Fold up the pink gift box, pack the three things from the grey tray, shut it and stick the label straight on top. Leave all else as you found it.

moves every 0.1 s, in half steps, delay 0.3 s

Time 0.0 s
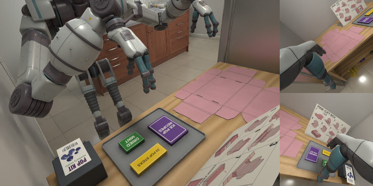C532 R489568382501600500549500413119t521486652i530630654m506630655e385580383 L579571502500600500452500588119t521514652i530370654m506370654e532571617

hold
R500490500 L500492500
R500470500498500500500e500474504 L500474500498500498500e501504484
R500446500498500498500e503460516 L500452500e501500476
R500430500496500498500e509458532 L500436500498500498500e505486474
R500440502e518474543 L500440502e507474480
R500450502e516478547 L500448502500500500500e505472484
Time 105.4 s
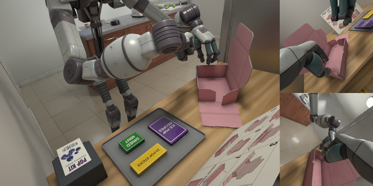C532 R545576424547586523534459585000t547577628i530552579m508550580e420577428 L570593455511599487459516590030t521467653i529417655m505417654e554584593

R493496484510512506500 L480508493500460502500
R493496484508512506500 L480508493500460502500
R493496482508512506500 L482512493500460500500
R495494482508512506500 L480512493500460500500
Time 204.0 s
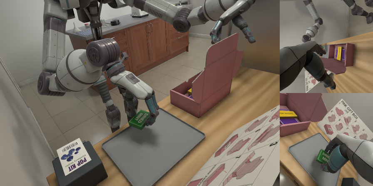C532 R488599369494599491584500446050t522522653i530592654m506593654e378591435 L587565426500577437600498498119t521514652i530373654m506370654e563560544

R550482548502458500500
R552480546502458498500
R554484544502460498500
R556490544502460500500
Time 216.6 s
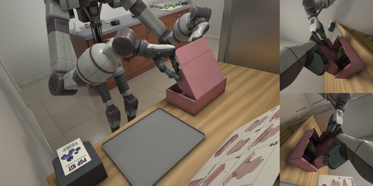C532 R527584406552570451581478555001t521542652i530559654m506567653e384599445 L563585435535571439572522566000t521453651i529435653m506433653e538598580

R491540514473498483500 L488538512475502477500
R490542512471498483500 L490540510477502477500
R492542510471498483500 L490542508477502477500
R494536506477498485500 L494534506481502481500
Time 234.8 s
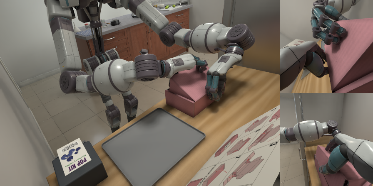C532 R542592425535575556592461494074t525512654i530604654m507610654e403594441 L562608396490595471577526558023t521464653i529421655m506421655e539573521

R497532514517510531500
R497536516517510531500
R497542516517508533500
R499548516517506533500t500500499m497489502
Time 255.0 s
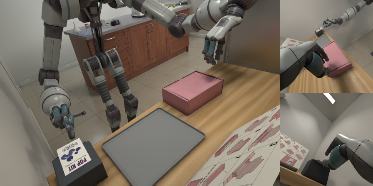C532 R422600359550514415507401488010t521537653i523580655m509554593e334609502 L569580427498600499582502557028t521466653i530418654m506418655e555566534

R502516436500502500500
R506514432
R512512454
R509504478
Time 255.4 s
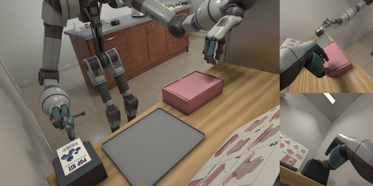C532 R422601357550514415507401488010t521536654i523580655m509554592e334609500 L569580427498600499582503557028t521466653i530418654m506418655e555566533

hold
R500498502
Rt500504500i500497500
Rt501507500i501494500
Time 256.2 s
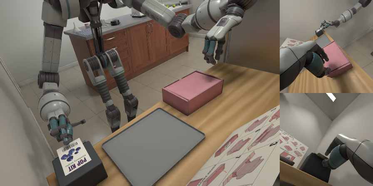C532 R424603347550514414507401488006t521539654i523578655m509554592e338609490 L569580427498600499582502557028t521466653i530418654m506418655e555566534

Rt500506500i501494500
Rt500506500i501494500
Rt500504499i500496499
Rt501507497i501493497m500500497
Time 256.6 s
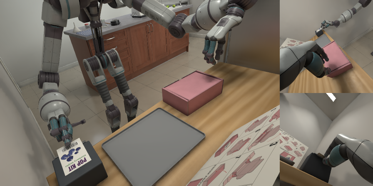C532 R424603347550514414507401488000t522546654i525570655m508554592e338609490 L569580427498600499582502557028t521466653i530418654m506418655e555566534

Rt501510496i501490496m500499496
Rt501509497
Rm500500496
Rm500500496
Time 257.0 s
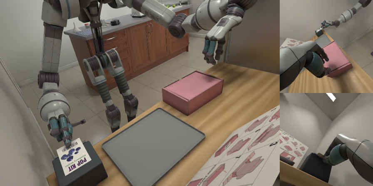C532 R424603347550514414507401488000t522549654i525567655m508554592e338609491 L569580427498600499582502557028t521466653i530418654m506418655e555566534

Rm500500496
Rm500500496
R500490500
R502468498m500500496
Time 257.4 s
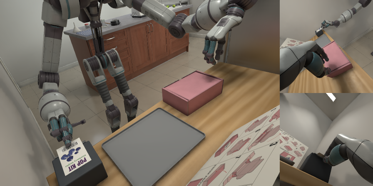C532 R424603346550514414507401488000t522550653i525567655m509554587e339609490 L569580427498600499582502557028t521466653i530418654m506418655e555566534

R504450494
R506442494m500501497
R504442494
R502442498
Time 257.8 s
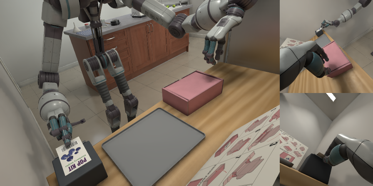C532 R424601346550514414507401488000t522551653i525566655m509554582e338609490 L569580427498600499582502557028t521466653i530418654m506418655e555566534

R498444502m500501499
R492448510
R491448516
R489448518
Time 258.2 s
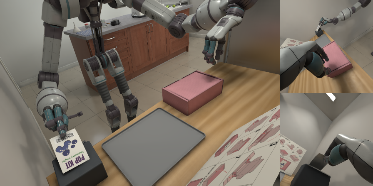C532 R425589345550514414507401488000t522551653i525566655m509555579e338609490 L569580427498600499582502557028t521466653i530418654m506418655e555566534

R491458514
R494480508
hold
hold
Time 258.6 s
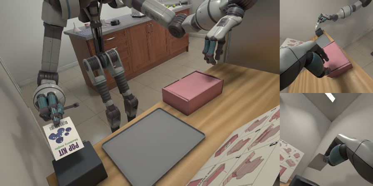C532 R423578348550514414507401488000t522551653i525566655m509555579e337609492 L569580427498600499582503557028t521466653i530418654m506418655e555566534

hold
Re494496496
Re484490491
Re474484487
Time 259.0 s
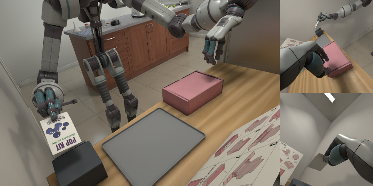C532 R423575349550514414507401488000t522551653i525566655m509555579e336609493 L569580427498600499582502557028t521466653i530418654m506418655e555566534

Re467480483
Re465476481
Re463474479
R498500500e461472477
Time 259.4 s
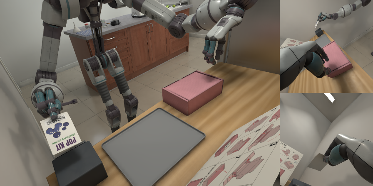C532 R423575349550514414507401488000t522551653i525566655m509555579e334607491 L569580427498600499582502557028t521466653i530418654m506418655e555566534

Re459468475
Re459466471
Re459460467
Re457458466
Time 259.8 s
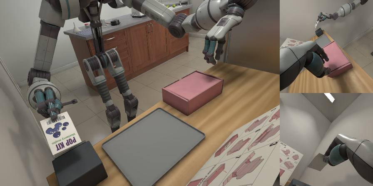C532 R423575349550514414507401488000t522551653i525566655m509555579e326602487 L569580427498600499582502557028t521466653i530418654m506418655e555566534

R506500504e465462469
R539500527e502498494
R574496549e541538523
R594494563e567562540
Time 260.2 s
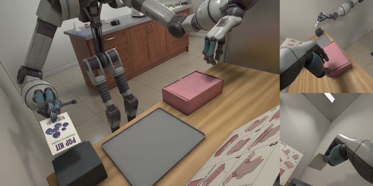C532 R423575349550513414507401488000t522551653i525566655m509555579e316593479 L569580427498600499582502557028t521466653i530418654m506418655e555566534

R596494565e574562541
R594494565e576556541
R592496565e576550541
R590498563
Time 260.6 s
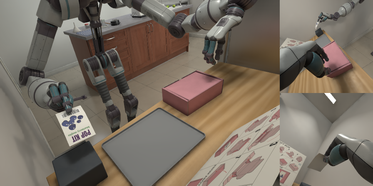C532 R437575358550514414507401488000t522551653i525566655m509555579e327602485 L569580427498600499582502557028t521466653i530418654m506418655e555566534

R592500563
R592502563500498500500
R594504565e573530537
R592504565
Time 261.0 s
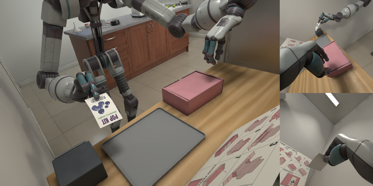C532 R453574369549514414507401488000t522551653i525566655m509555579e340610492 L569580427498600499582502557028t521466653i530418654m506418655e555566534

R590504563e567520530
R590506563e559516524 L498500500
R590506563e544510504
R592506563e531504479
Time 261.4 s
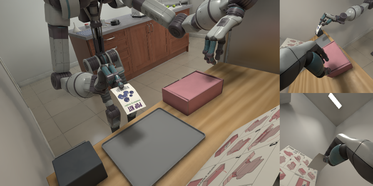C532 R474575384550514414507401488000t522551653i525566655m509555579e360618503 L569580427498600499582502557028t521466653i530418654m506418655e555565534

R590508561500498502500e527502469
R590510561e531500465
R590514563e535498463 L500500500
R590514563e541498460
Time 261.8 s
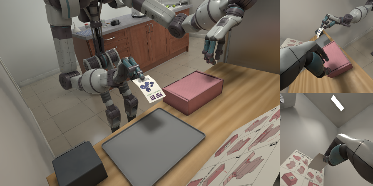C532 R491576395550514414506401488000t522551653i525566655m509555579e367620503 L569580427498600499582502557028t521466653i530418654m506418655e555566534

R590516563e545498460
R590516561e550496456
R590514561500498500500e555494458
R590516561e561492460
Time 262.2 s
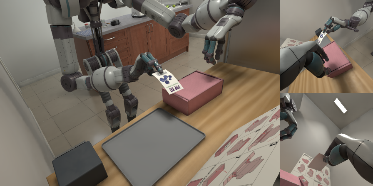C532 R509578407550514414507401488000t522551653i525566655m509555579e374620495 L569580427498600499582502557028t521466653i530418654m506418655e555566534

R582518557e561494482
R551510534e540498495
hold
hold
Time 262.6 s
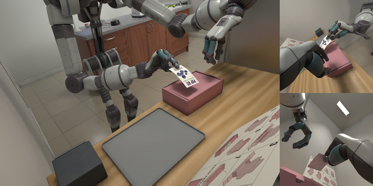C532 R528581420550513415507401488000t522551653i525566655m509555579e386619487 L569580427498600499582502557028t521466653i530418654m506418655e555566534

R496498498
hold
hold
hold
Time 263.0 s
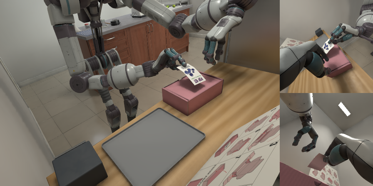C532 R534582425551514415507401488000t522551653i525566655m509555579e391619487 L569580427498600499582503557028t521466653i530418654m506418655e555566534

R502502502 L502502502
hold
hold
hold
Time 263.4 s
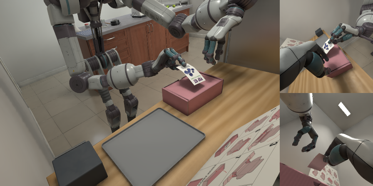C532 R534582424551514415507401488000t522551653i525566655m509555579e391619487 L569580427498600499582502557028t521466653i530418654m506418655e555566534

R498508496504504494500
R498516492510506488500
R500522490511508484500
R500520492511508486500
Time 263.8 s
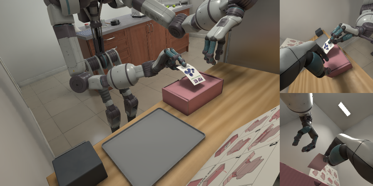C532 R534582425551514415507401488000t522551653i525566655m509555579e391619487 L569580427498600499582502557028t521466653i530418654m506418655e555566534

R500514496508506492500
hold
R500500500
hold
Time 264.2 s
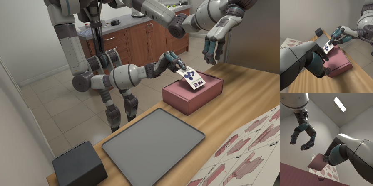C532 R534586423548515414497402481000t522551653i525566655m509555579e395619490 L569580427498600499582502557028t521466653i530418654m506418655e555566534

hold
R500512498 L490502492
R500524498502500502500 L479502483
R498528502508500506500e492500500 L473504477
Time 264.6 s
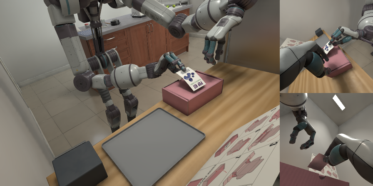C532 R534587423547516413495402480000t522551653i525566655m509555579e396619491 L569580427498600499582502557028t521466653i530418654m506418655e555566534

R496522506512500508500e488500502 L473502477
R494520508514500509500e488502502 L475502477
R494524508516500511500e488502506 L475504479
R494524506516500511500e488502504 L475504479
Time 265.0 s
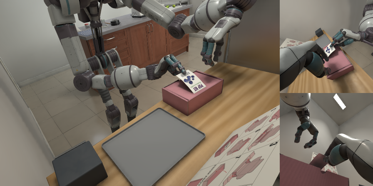C532 R534591423547520414498403476000t522551653i525566655m509555579e395619491 L565581424498600499582502557028t521466653i530418654m506418655e553566531

R496518506514500509500e492500500 L477500479
R496514504510500508500e494500500 L483502485
R498506502
hold
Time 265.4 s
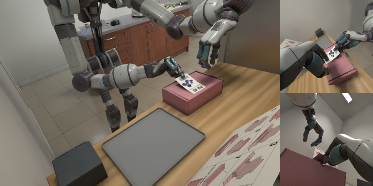C532 R533595424545530416504405468000t522551653i525566655m509555579e393620492 L560581420498600499582502557028t521466653i530418654m506418655e551566529

hold
hold
hold
hold
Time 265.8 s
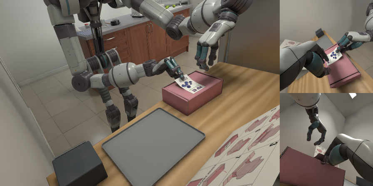C532 R532597425544536418507407463000t522552653i525567655m509555579e392619492 L558582418498600499582502557028t521466653i530418654m506418655e550566527

L500496498
hold
hold
hold
L469524475
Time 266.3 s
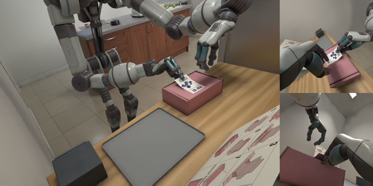C532 R532597425544536418507407463000t522552653i525567655m509555579e392620492 L558581418498600499582502557028t521466653i530418654m506418655e550567527

L440548450e477510479
L426574439e477512479
L440572448e488504488
L463558471e496502498
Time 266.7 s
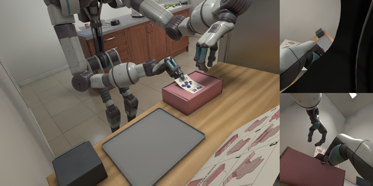C532 R532597425544536418507407463000t521552653i525567655m509555579e392619492 L555584415497600499582503557028t521466653i530418654m506418655e549567527

Rt500506498 L488534490e506498508
L502520500
L502518500
hold
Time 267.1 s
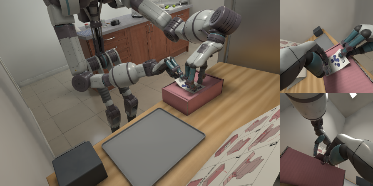C532 R532597425544536418507407463000t522552653i525567655m509555579e392620492 L544597407498600500582502557028t521466653i530418654m506418655e546568523

L500512500t500501500
L500512500
hold
Lm500499500
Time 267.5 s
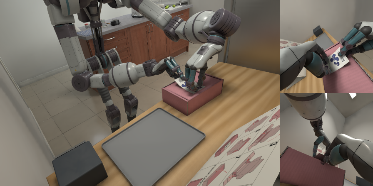C532 R532597425544536418507407463000t521552653i525567655m509555579e392619492 L544598407498600499582502557028t521466653i530418654m506418654e547568524

L498512504t500500501
L492512512
R502502498 L487512520m501499500
L483512525m500499500
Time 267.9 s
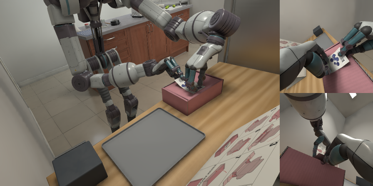C532 R532597425544536418507407463000t521552653i525567655m509555579e392619492 L544598407498600499582502557028t521467653i530418654m506418654e547568524

R502502496 L483512527t505500500
L483512527m499500500
L483512525i500499501
L483512525t506501501m500501500
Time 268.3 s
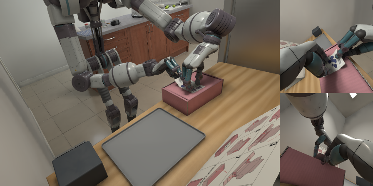C532 R532597425544536418507407463000t521552653i525567655m509555579e392620492 L541598410499600499582502557028t519466653i530419654m506417654e547570527

R502502496 L487512520
Lt505502501
Lt505502501i500499500
hold
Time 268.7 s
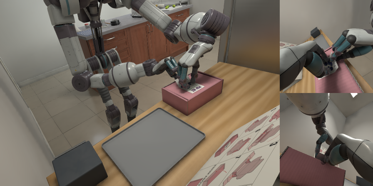C532 R532597425544537418507408462000t521552653i525567655m509555579e392620492 L538598415499600499582502557027t520465653i530418655m505418654e547574532

hold
Rt501503499i501495498 Lt502502501
R500502496t500501500i500499500 Lt502503501
Rt500499500i500501500 Lt501503501
